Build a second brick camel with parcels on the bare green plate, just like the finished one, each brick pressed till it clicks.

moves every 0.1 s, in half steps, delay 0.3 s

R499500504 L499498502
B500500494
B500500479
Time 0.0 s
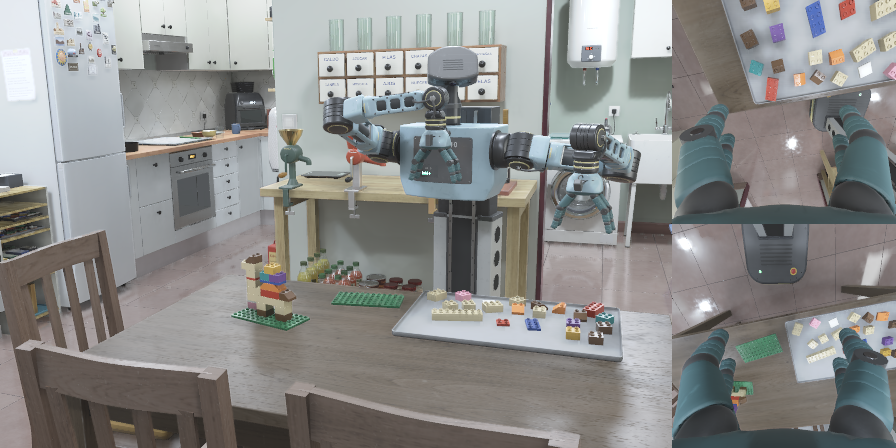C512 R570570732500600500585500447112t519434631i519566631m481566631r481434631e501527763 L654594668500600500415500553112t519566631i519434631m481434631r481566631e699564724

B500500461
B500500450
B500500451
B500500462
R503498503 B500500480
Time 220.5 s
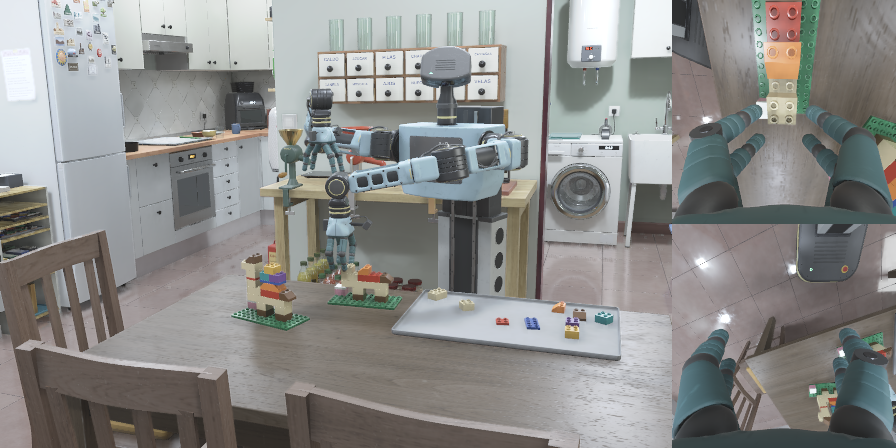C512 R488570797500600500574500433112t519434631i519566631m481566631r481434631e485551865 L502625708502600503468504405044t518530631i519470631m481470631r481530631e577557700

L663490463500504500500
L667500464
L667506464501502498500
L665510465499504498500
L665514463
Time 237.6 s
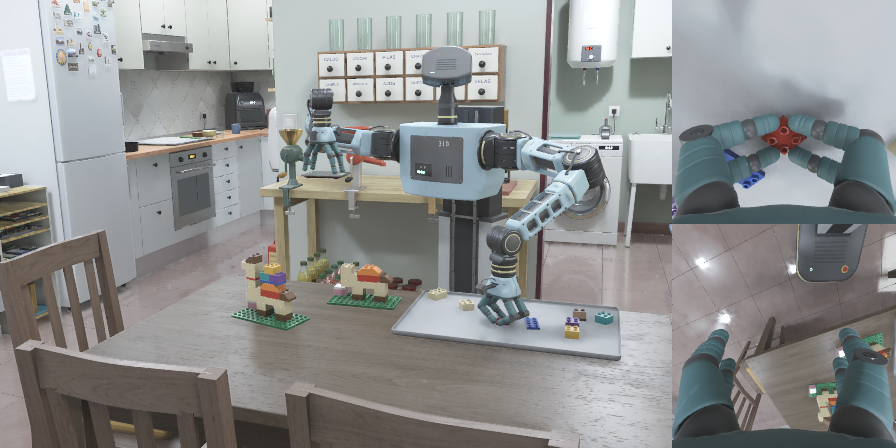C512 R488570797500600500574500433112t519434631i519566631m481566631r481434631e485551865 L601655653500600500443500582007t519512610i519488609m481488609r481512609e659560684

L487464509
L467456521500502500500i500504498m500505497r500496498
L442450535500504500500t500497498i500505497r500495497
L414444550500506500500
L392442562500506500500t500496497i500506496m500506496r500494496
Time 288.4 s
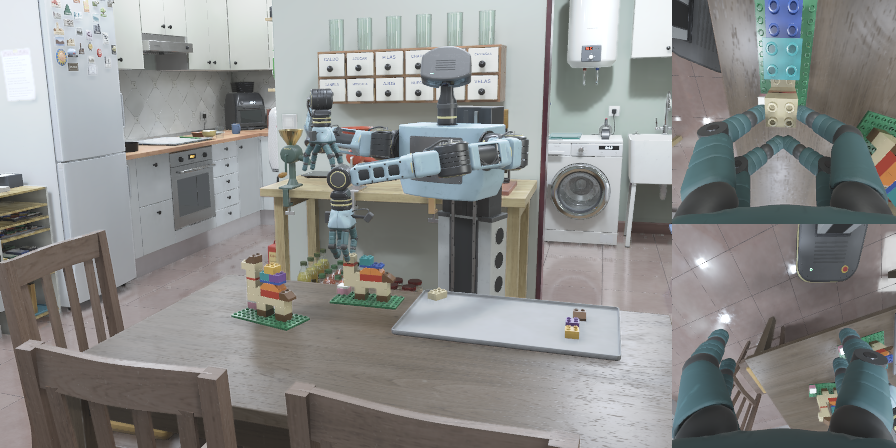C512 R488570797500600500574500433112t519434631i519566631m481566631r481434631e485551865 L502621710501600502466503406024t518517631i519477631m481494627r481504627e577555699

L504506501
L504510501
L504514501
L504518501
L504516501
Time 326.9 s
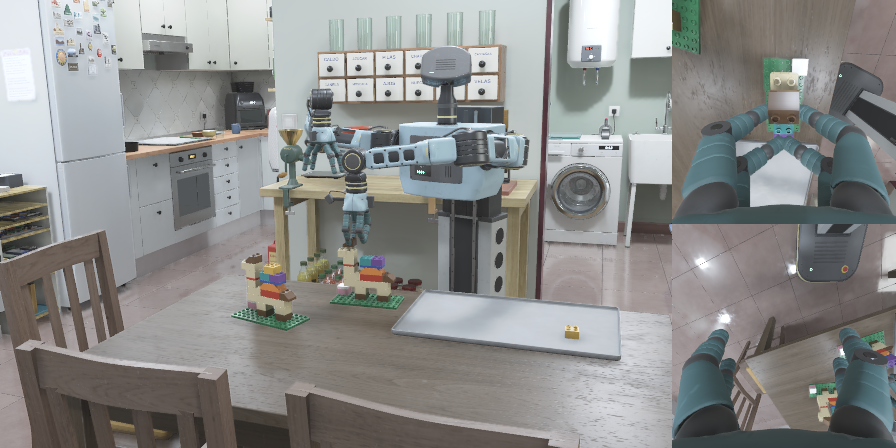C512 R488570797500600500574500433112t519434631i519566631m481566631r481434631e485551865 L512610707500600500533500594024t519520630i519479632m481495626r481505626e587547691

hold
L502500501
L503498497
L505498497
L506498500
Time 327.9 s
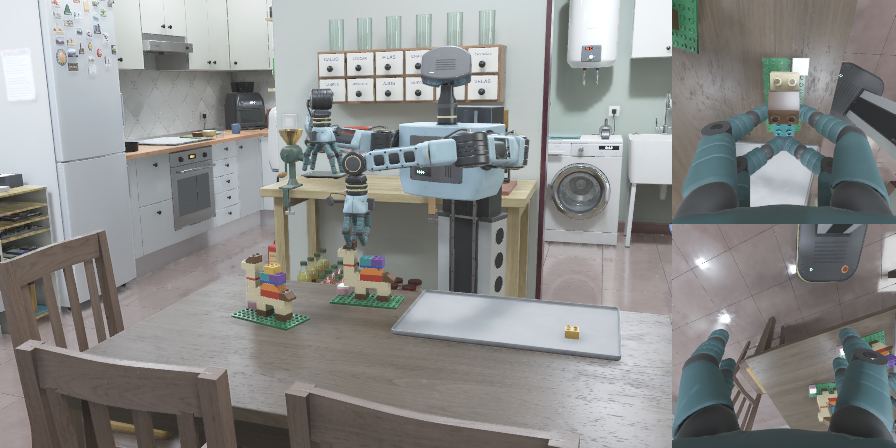C512 R488570797500600500574500433112t519434631i519566631m481566631r481434631e485551865 L513611707500600500533500594024t519520630i519479632m481495626r481505626e588547690

L502508499
L502514499
L502518499
L502518499
L502520499
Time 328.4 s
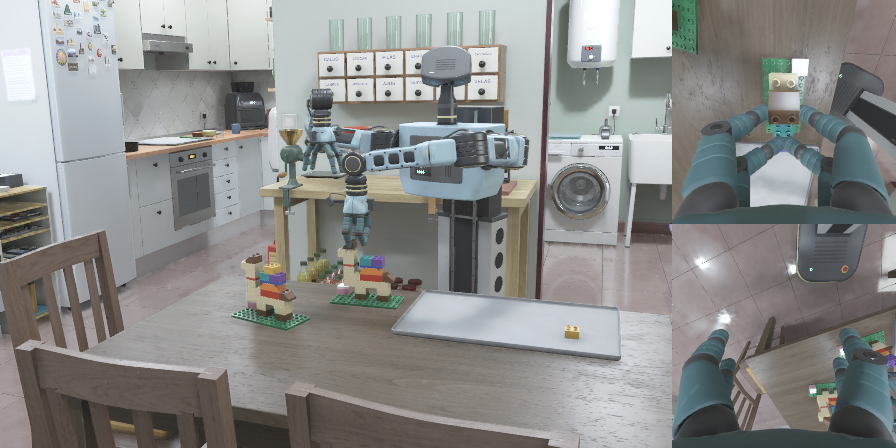C512 R488570797500600500574500433112t519434631i519566631m481566631r481434631e485551865 L513611707500600500533500594024t519520630i519480631m481495626r481505626e587547691

Lt499469484i500545470
L502518499
L502510499
L502502499
hold
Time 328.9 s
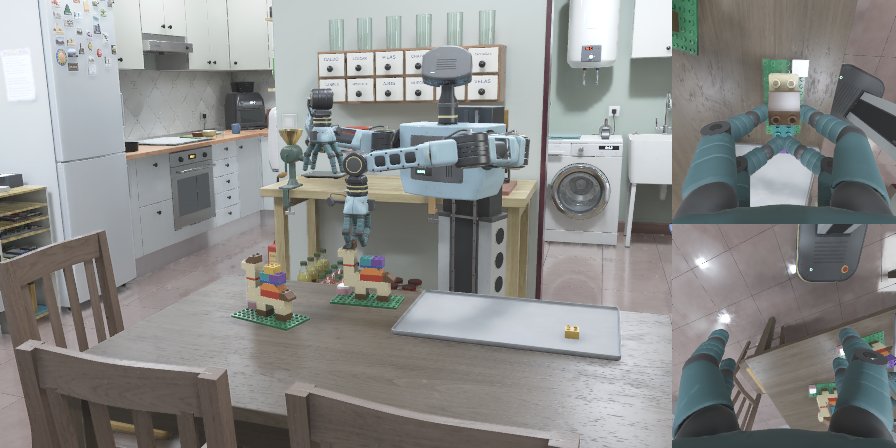C512 R488570798500600500574500433112t519434631i519566631m481566631r481434631e485551865 L513612707498600500533500594024t519520630i519480631m481495626r481505626e588548690

hold
L504502499
hold
hold
L504496499499500502500
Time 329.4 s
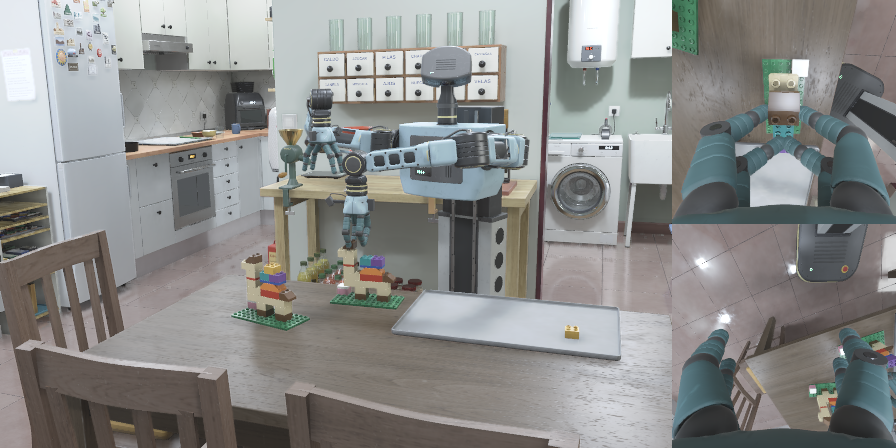C512 R488570797500600500574500433112t519434631i519566631m481566631r481434631e485551865 L513611707499600500533500594024t518520630i519479631m481495626r481505626e588548690

L504490499499498504500
L504488499
L502490499
L502498501
L502506501
L502510501
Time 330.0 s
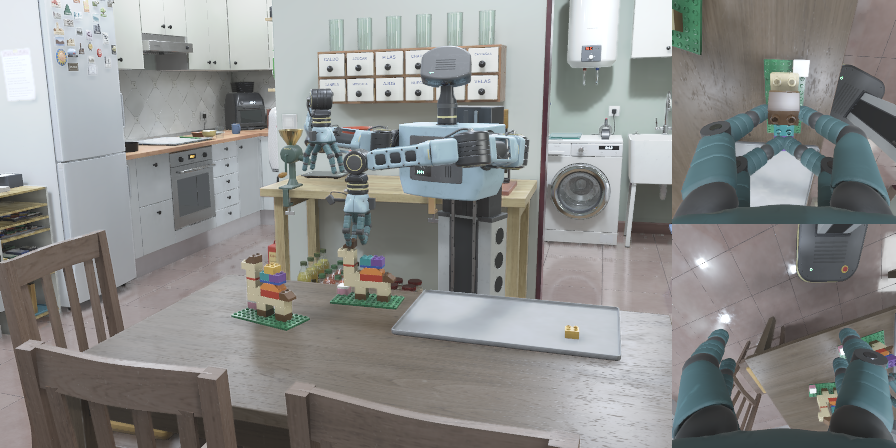C512 R488570797500600500574500433112t519434631i519566631m481566631r481434631e485551865 L513610707498600500532501595024t518520630i519479631m481495626r481505626e589547690

L502508499
L505504497
hold
L506500500
L505500504
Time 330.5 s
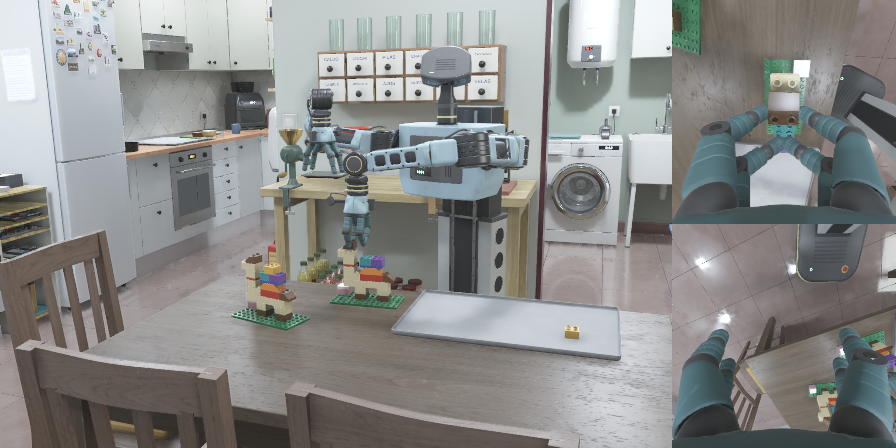C512 R488570797500600500574500433112t519434631i519566631m481566631r481434631e485551865 L513611706498600500532501595024t518520630i519479631m481495626r481505626e588547690

L503500503
L499500504
L498500501
L499500498
hold
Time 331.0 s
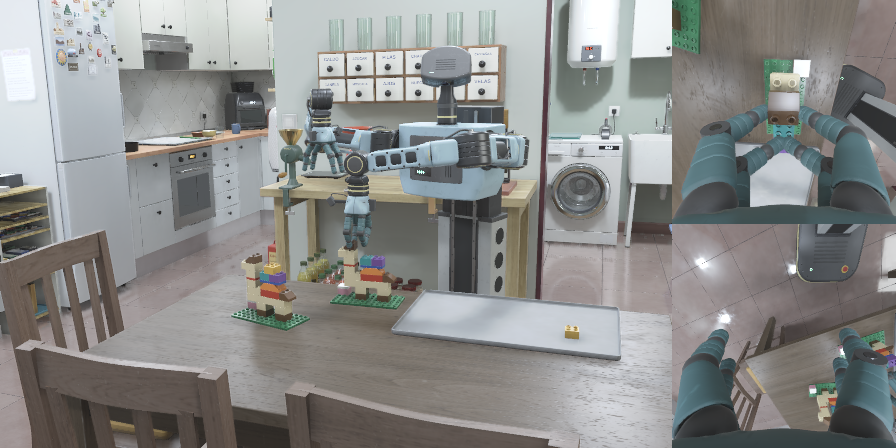C512 R488570797500600500574500433112t519434631i519566631m481566631r481434631e485551865 L513611707498600500532501595024t518520630i519479631m481495626r481505626e589547690

L504502499
L506506500
L506510500
L504516499
L504520501
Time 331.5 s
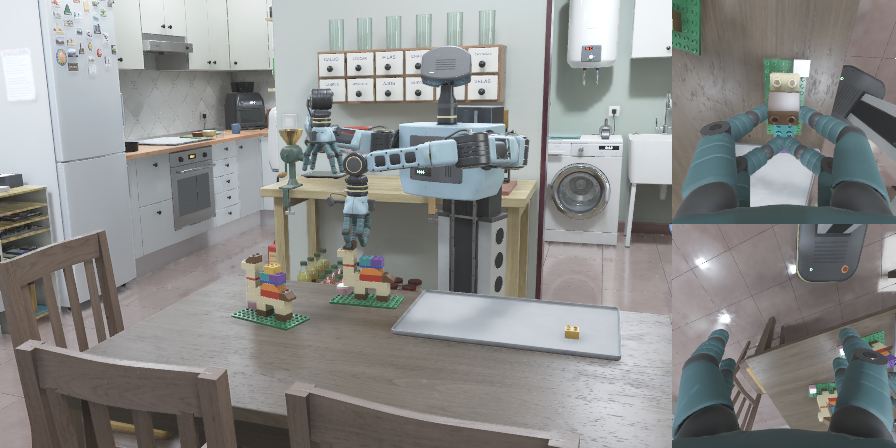C512 R488570797500600500574500433112t519434631i519566631m481566631r481434631e485551865 L512612707498600500532501595024t518520630i519479631m481495626r481505626e588548690

L504520501
L504520499501500498500
L504520499
L504518499
L504508499
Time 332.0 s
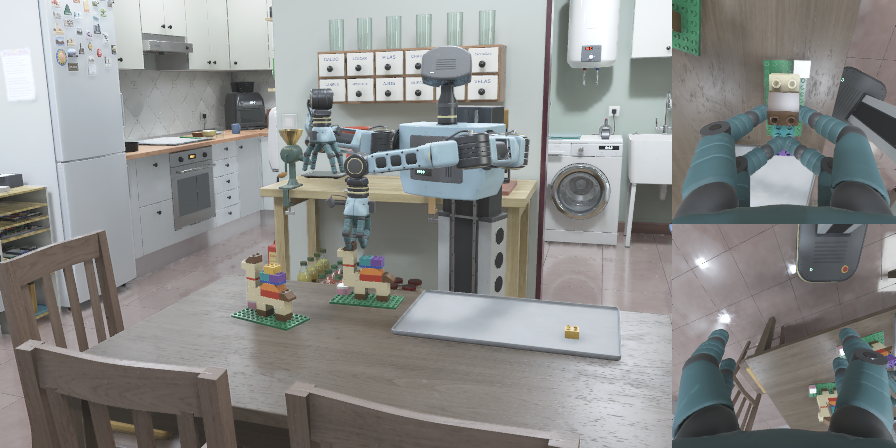C512 R488570798500600500574500433112t519434631i519566631m481566631r481434631e485550865 L512613707496600500532502595024t518519629i519479631m481495626r481505626e589548690

L504498499
L504498499
L504498499
hold
hold
hold
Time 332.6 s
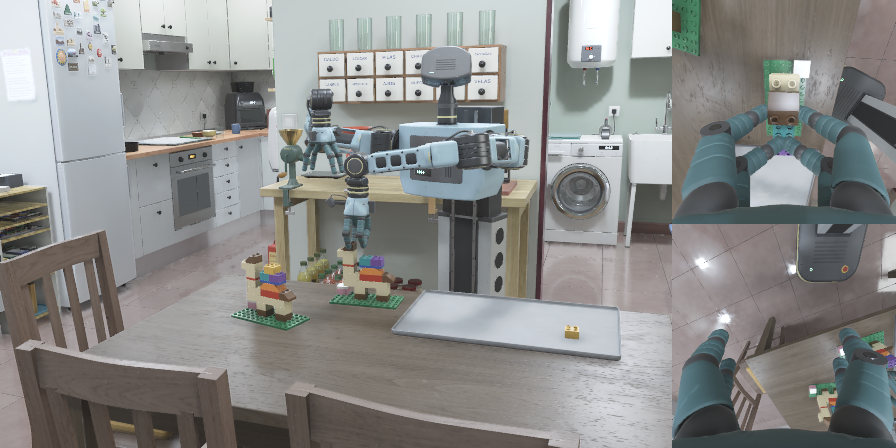C512 R488570797500600500574500433112t519434631i519566631m481566631r481434631e485551865 L512612707497600500532501595024t518519630i519479631m481495626r481505626e589548690

hold
Lt500484494i500527489m500515491r500485491
Lt501500500i500501500m500499500r500499500
Lt500502500i500498500m500498500r500502500
Lt500504500i500496500m500496500r500504500
Lt500510500i500491499m500485502r500515502
Lt500512500i500491499m500482503r500518503
Lt500506501i500495500m500482504r500518504
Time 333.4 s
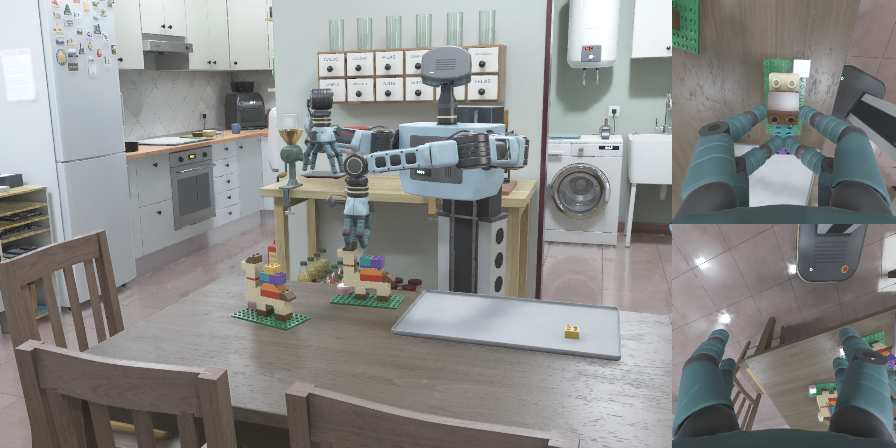C512 R488570797500600500574500433112t519434631i519566631m481566631r481434631e485551865 L513612706498600500532501595030t518522630i519476632m481492627r481507626e588548690

Lt500501501i500499500r500512503
Lm500493502r500508502
hold
Lm500497500
hold
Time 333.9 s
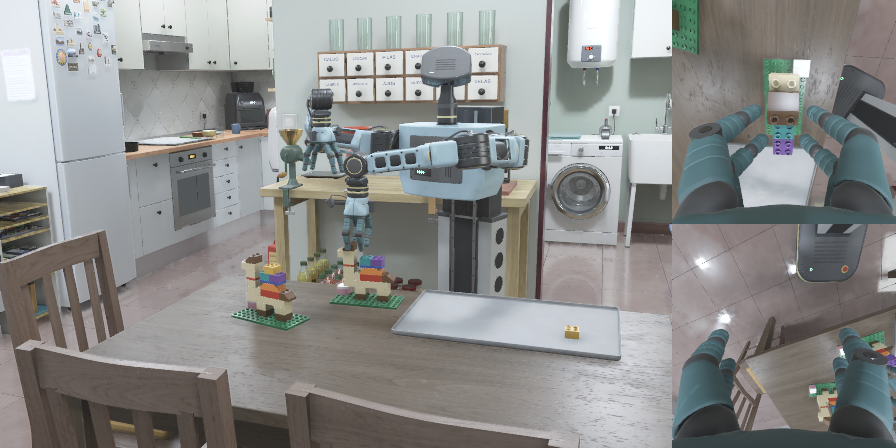C512 R488570797500600500574500433112t519434631i519566631m481566631r481434631e485551865 L513612707498600500532501595046t518531631i519469631m481474631r481526630e588548690

hold
L504488501
L504474499
L514454494500496500500
L530444484500492500500e529466488
L566452461500484500500
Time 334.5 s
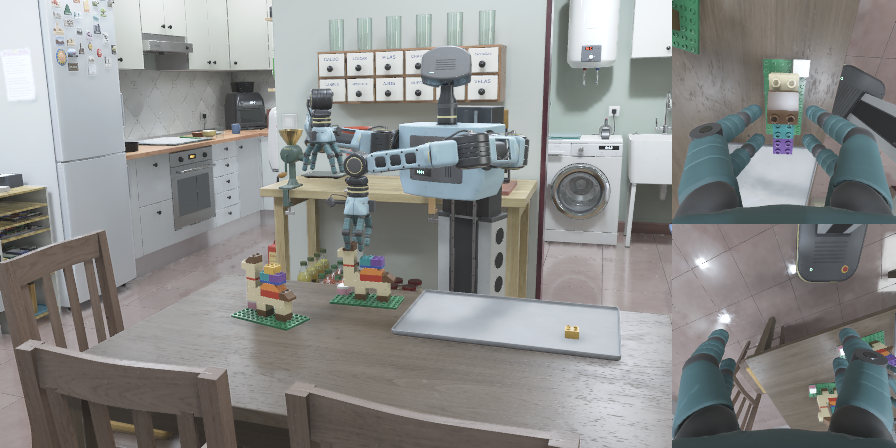C512 R488570797500600500574500433112t519434631i519566631m481566631r481434631e485551865 L513612707498600500532501595045t518530631i519469631m481470631r481529631e588548690

L599468440500478500500
L625488424500474500500
L635502417501474498500
L638514416501476498500
L637520418501476496500
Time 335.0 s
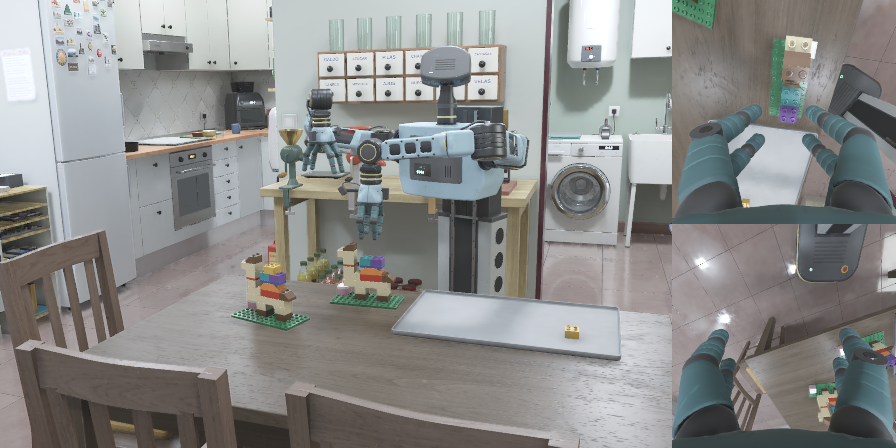C512 R488570797500600500574500433112t519434631i519566631m481566631r481434631e485551865 L527602697497600499521501598045t518530631i519469631m481470631r481529631e604542683

L637524419501478496500
L637528419501478498500e629518501
L637532419501478498500
L635534417501478498500
L635536417501480498500
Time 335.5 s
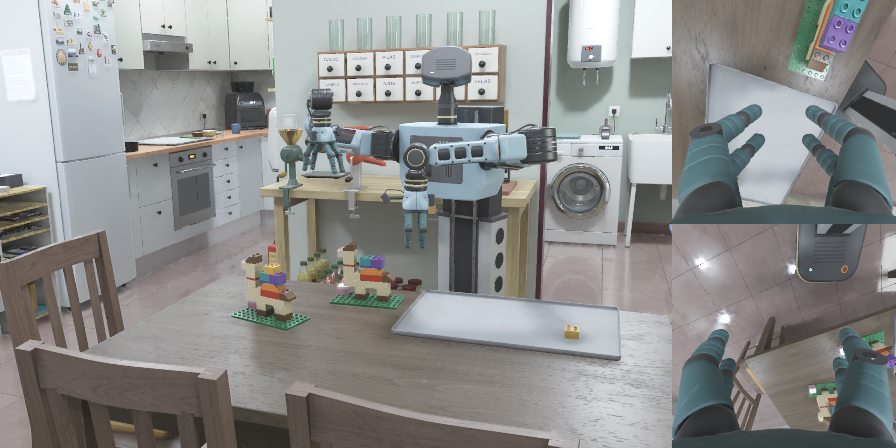C512 R488570797500600500574500433112t519434631i519566631m481566631r481434631e485551865 L555606679498600499504501600045t518530631i519469631m481470631r481529631e633545677

L635538419501480498500
L635540419501480498500
L635542419499478496500
L635542419499478496500
L634544421499478498500
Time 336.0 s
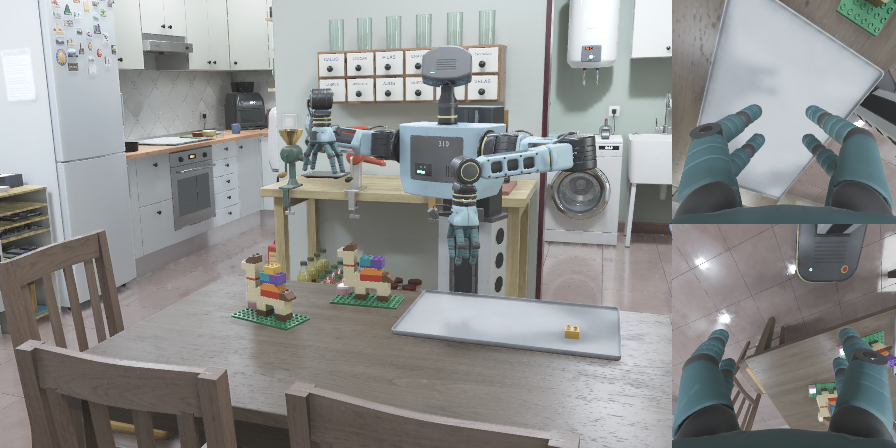C512 R488570797500600500574500433112t519434631i519566631m481566631r481434631e485551865 L583614661498600500488500599045t518530631i519469631m481470631r481529631e658551683

L634546421499478498500
L632548420499478498500
L632550420499478498500
L629552424499476498500
L616550432499476498500
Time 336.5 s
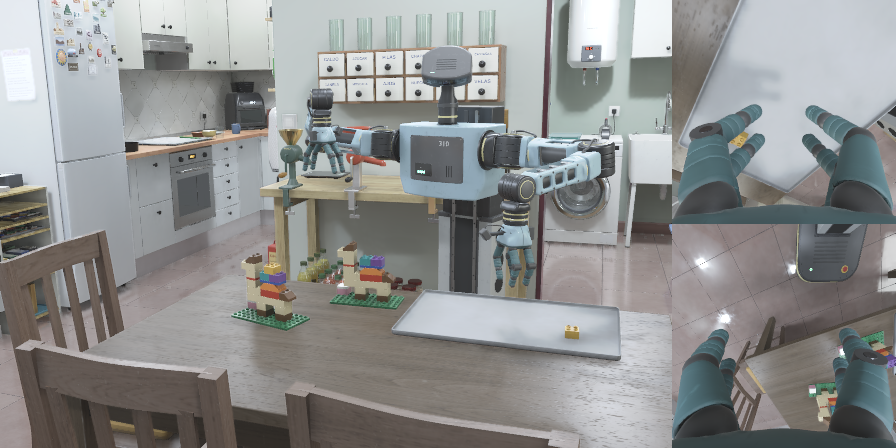C512 R488570797500600500574500433112t519434631i519566631m481566631r481434631e485550865 L611623644499600500472500596045t518530631i519469631m481470631r481529631e670555691

L598546444499478498500
L571542458499484498500
L547538474499490498500
L525530487499494498500
L510522495
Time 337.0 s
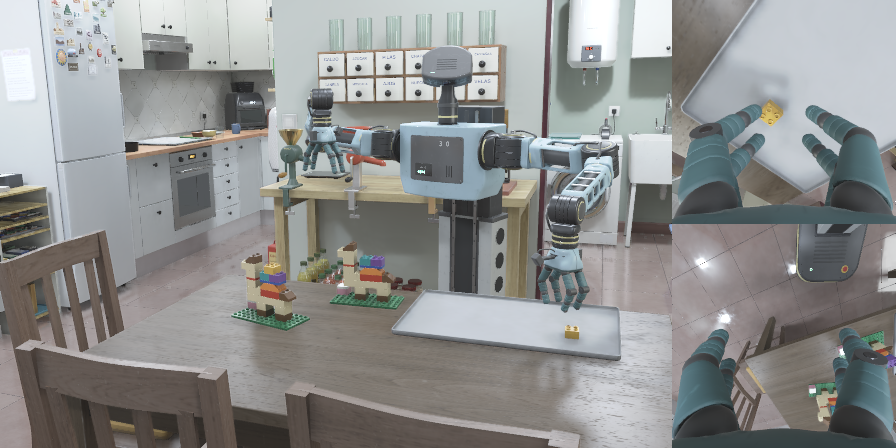C512 R488570797500600500574500433112t519434631i519566631m481566631r481434631e485550865 L632633630499600501458499591045t518530631i519469631m481470631r481529631e672557692

L504512499
hold
L501500502
hold
hold
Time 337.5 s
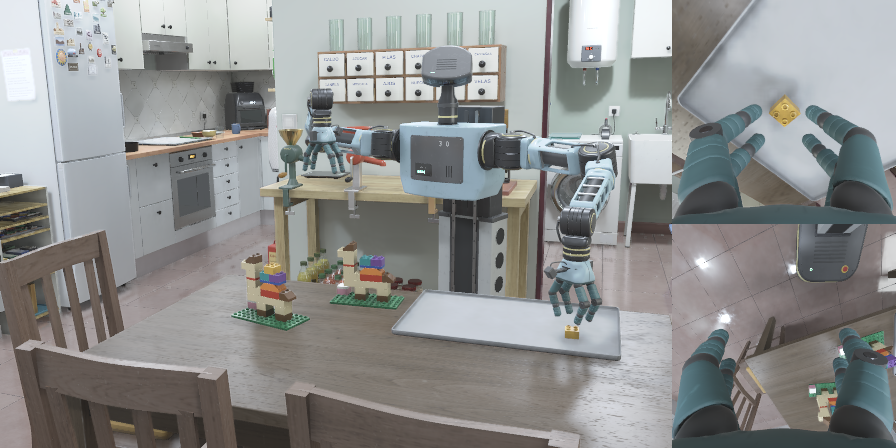C512 R488570797500600500574500433112t519434631i519566631m481566631r481434631e485550865 L636638627500600500455500589045t518530631i519469631m481470631r481529631e670558691

hold
hold
L497498503
hold
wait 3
L501502502t500495500i500505500m500505500r500495500
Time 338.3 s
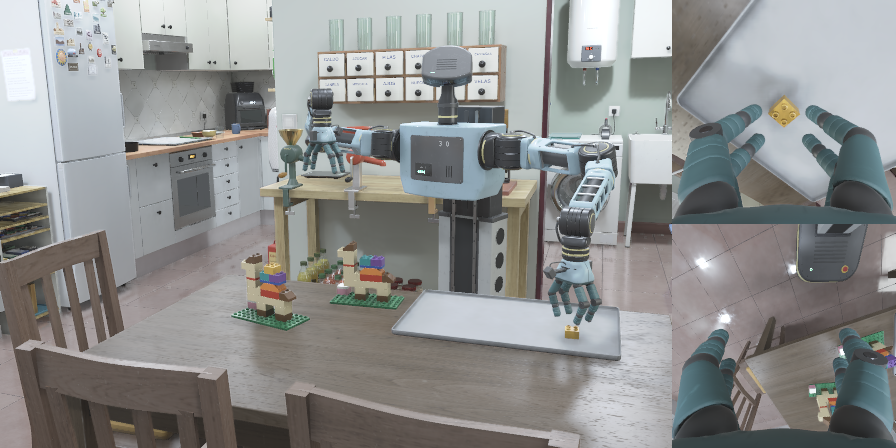C512 R488570797500600500574500433112t519434631i519566631m481566631r481434631e485550865 L636638628500600500455500589045t518530631i519469631m481470631r481529631e670558691

L501506502
L501516502t500495500i500505500r500495500
L501524502t500495500i500506500m500505500r500495500
L499532502t500495500i500506500m500505500r500495500
L499536502t500495500i500506500m500505500r500495500
L499532502t500495500i500506500m500505500r500495500
L501524502t500495500i500506500m500505500r500495500
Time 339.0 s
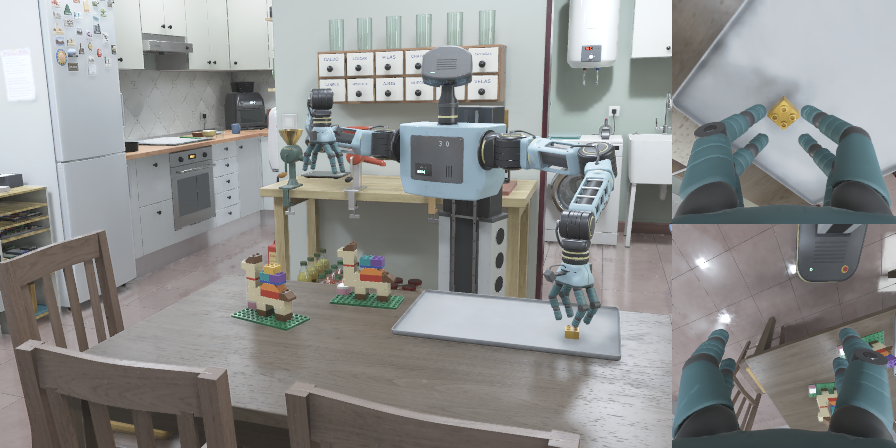C512 R488570797500600500574500433112t519434631i519566631m481566631r481434631e485550865 L636641628500600500455500589034t518524631i519474631m481475631r481524631e670558691

Lt500495500i500506500m500505500r500495500
L501504502t500495500i500506500m500505500r500495500
Lt500495500i500506500m500505500r500495500
Lt500495500i500506500m500505500r500495500
Lt500499500i500501500m500505500r500495500
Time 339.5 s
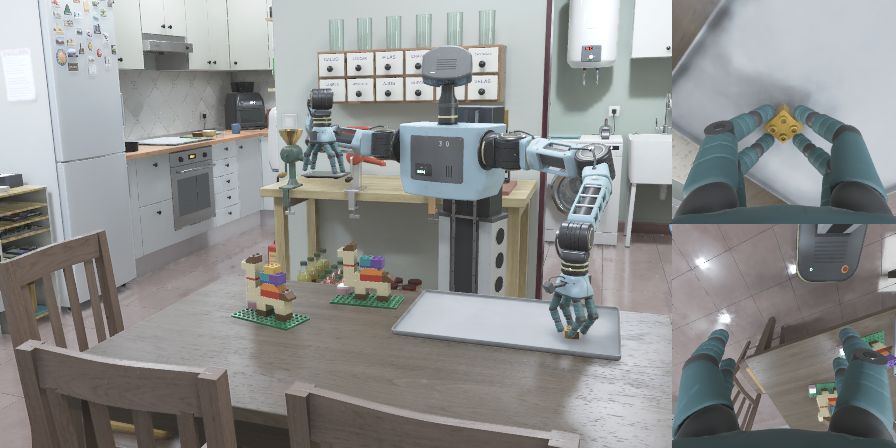C512 R488570797500600500574500433112t519434631i519566631m481566631r481434631e485550865 L636647628500600500455500589016t518516631i519484631m481483631r481517631e668559689

Lt500495498i500510496m500508497r500491497
L499494502t500483491i500527485m500525487r500475486
L499486502t500478488i500533479m500531481r500469480
L491470508i500531481
L478458517t500481490r500471482
L450448533
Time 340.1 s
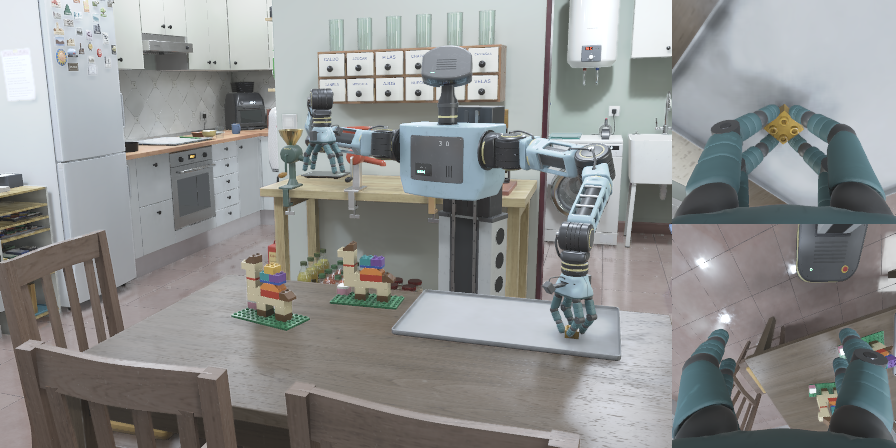C512 R488570797500600500574500433112t519434631i519566631m481566631r481434631e485550865 L636647628500600500455500589007t518512631i519489631m481487631r481512631e668559689

L425444551
L397442567t500479489i500534477m500532479r500468479
L381442579t499477486i500537473m500535475r500465475
L370446587t499474484i500540469m500538471r500462471
L367448590t499475484
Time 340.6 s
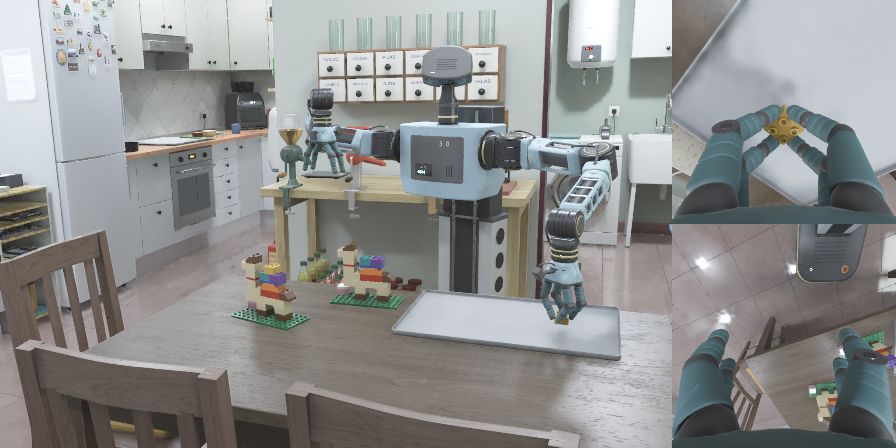C512 R488570797500600500574500433112t519434631i519566631m481566631r481434631e485550865 L627638634500600500455500589004t519510629i519490630m481489630r481510630e671557691

L365450589
Re498500499 L364452591501502502500t499475485i500539469e440486462
L364456591
L364456591
L364458591
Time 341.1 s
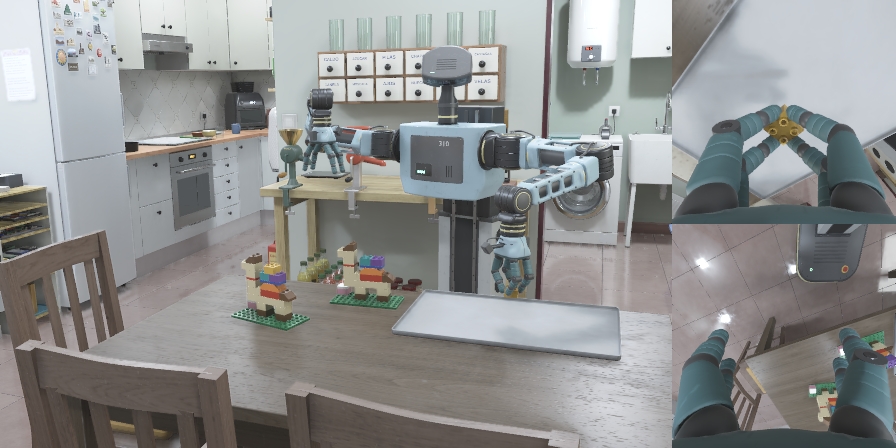C512 R488570797500600500574500433112t519434631i519566631m481566631r481434631e485550865 L599626652501600499455501589003t519509629i519490630m481489630r481510630e664556687

L364460591
L364462591e380478469
L364464591
L363464591
L362468593
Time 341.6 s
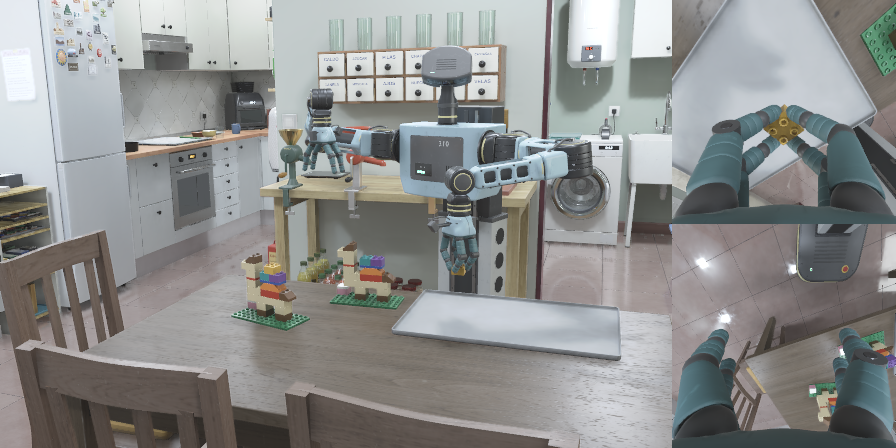C512 R488570797500600500574500433112t519434631i519566631m481566631r481434631e485551865 L573618669500600499456501590003t519509629i519490630m481489630r481510630e648553680

L362470593
L364476591501502502500
L377484583
L398494570
L429510550
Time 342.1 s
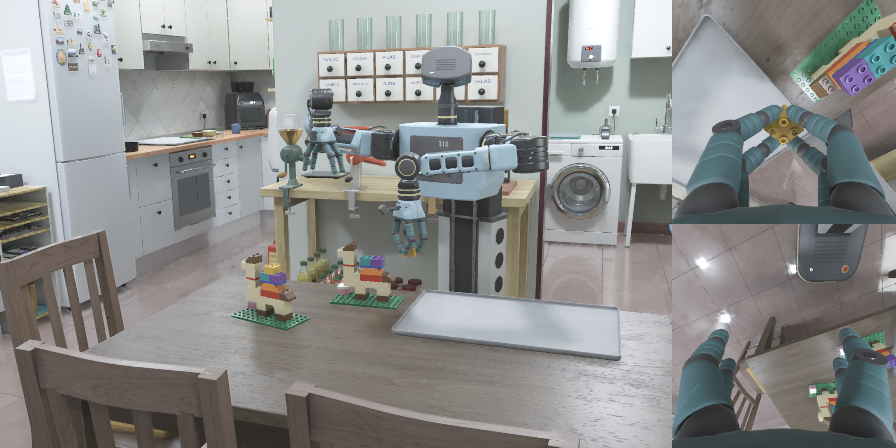C512 R488570797500600500574500433112t519434631i519566631m481566631r481434631e485551865 L541611691501600500456501590003t519509629i519490630m481489630r481510630e613549679

L457522531499500502500
L481526513
L493522504t499478487i501537472m501535474r501464473
Lt499483492i501531480m501529482r501471481
L502506501t499484492i501530481m501528483r501472482
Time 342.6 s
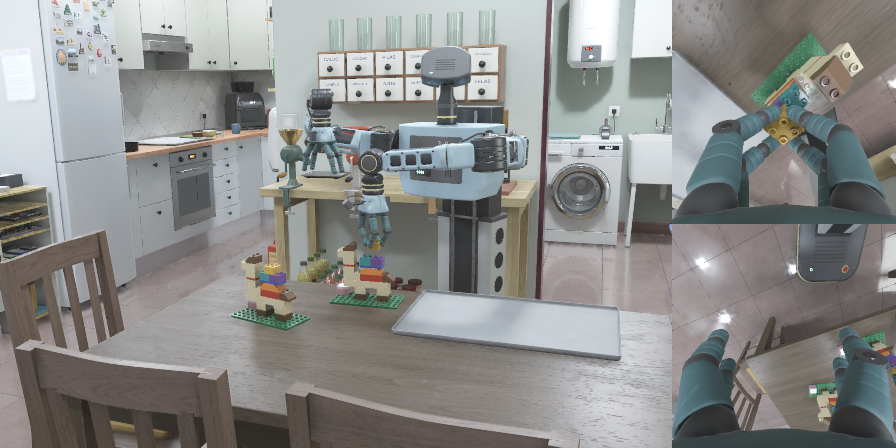C512 R488570797500600500574500433112t519434631i519566631m481566631r481434631e485551865 L523611703501600500456500590003t519509629i519490630m481489630r481510630e597550684

Li501530481m501528483r501471482
Li501530481m501528483r501471482
hold
hold
hold
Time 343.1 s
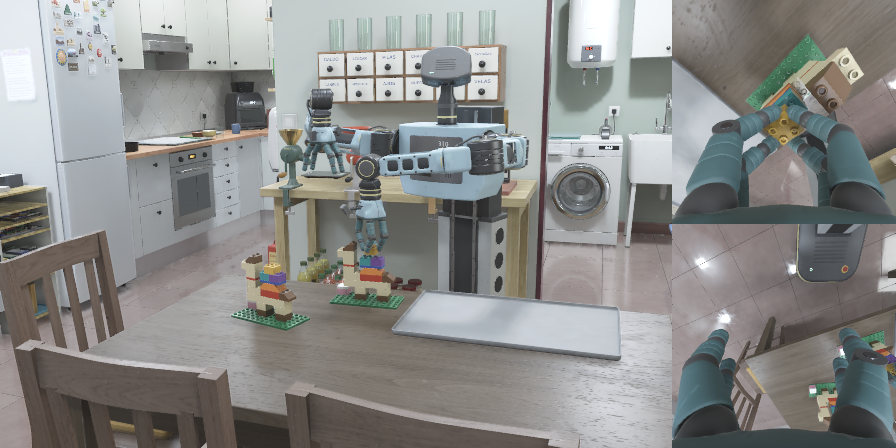C512 R488570797500600500574500433112t519434631i519566631m481566631r481434631e485551865 L522614703500600500457500590004t519510630i519490630m481489630r481510630e596551685

hold
L504500499
Li501530481m501528483r501471482
Li501530481m501528483r501471482
Li501530481m501528483r501471482
Li501530481m501528483r501471482
Li501530481m501528483r501471482
Li501530481m501528483r501471482
L504502499i501530481m501528483r501471482
L503508497500498500500i501530481m501528483r501471482
L503510497i501530481m501528483r501471482
L503508497i501530481m501528483r501471482
L502504499i501530481m502528483r501471482
L502502499i502530481m502528483r502471482
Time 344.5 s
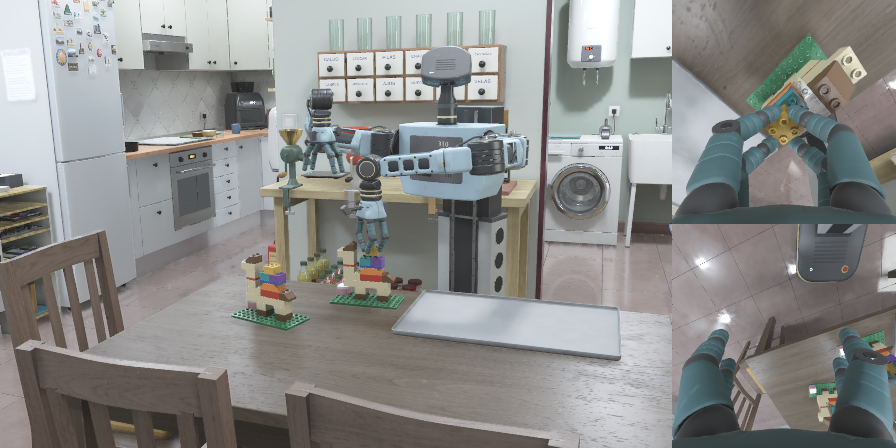C512 R488570797500600500574500433112t519434631i519566631m481566631r481434631e485551865 L522615703500600500456500590004t519510630i519490630m481489630r481510630e596552684

L502500499i502530481m502528482r502471482
L504500499i502530481m502528482r502471482
Li502530481m502528482r502471482
L503500503i502530481m502528482r502471482
Li502530481m502528482r502471482
L499498502i502530481m502528482r502471482
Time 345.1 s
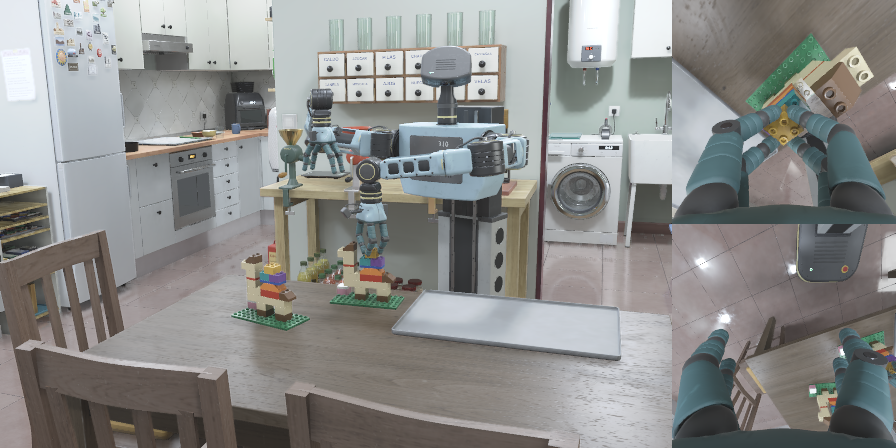C512 R488570797500600500574500433112t519434631i519566631m481566631r481434631e485551865 L522616703500600500456500590004t519510630i519490630m481489630r481510630e597552684

Li502530481m502528482r502471482
L500500500i502530481m502528482r502471482
L504502499i502530481m502528482r502471482
L504506499i502530481m502528482r502471482
L504510499i502530481m502528482r502471482
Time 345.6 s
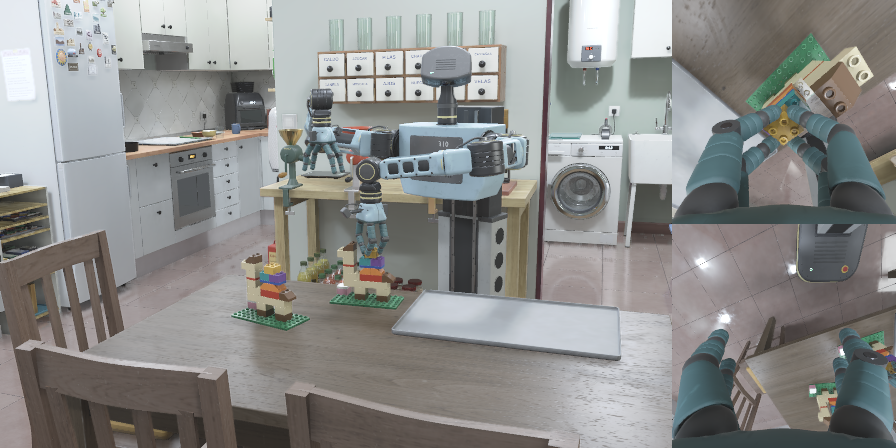C512 R488570797500600500574500433112t519434631i519566631m481566631r481434631e485551865 L522616703500600500456500590004t519510630i519490630m481489630r481510630e596552685

L504514499t499481490i502533477m502532479r502468478
L504516499t499478488i502537473m502535475r502464474
L504514499t499476486i502539469m502538471r502462470
L504514499i502539469m502538471r502462470
Li502539469m502537471r502462470
L504508499i502539469m502537471r502462470
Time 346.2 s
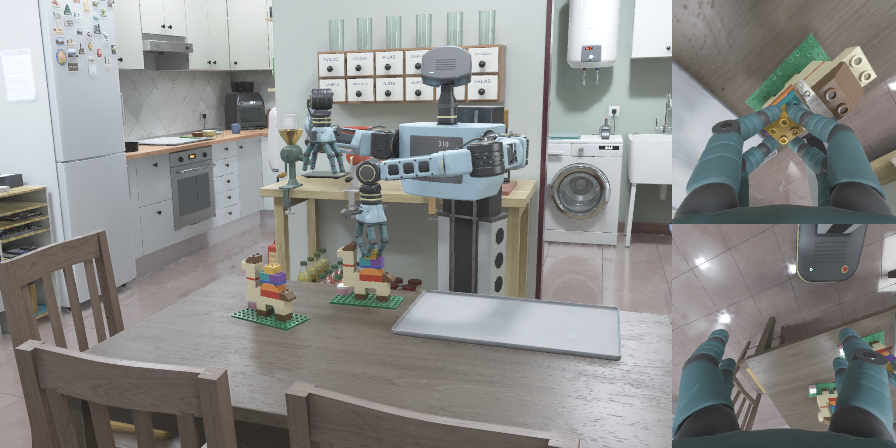C512 R488570798500600500574500433112t519434631i519566631m481566631r481434631e485551865 L522617703500600500456500590004t519510629i519490630m481489630r481510630e596553685

L504502499i502539469m502537471r502462470
L504498499t498476486i502539469m502537472r502462470
Li502539469m502537472r502462470
Li502539469m502537472r502462470
Li502539469m502537471r502462470
Lt499480490i502534477m502532479r502467478
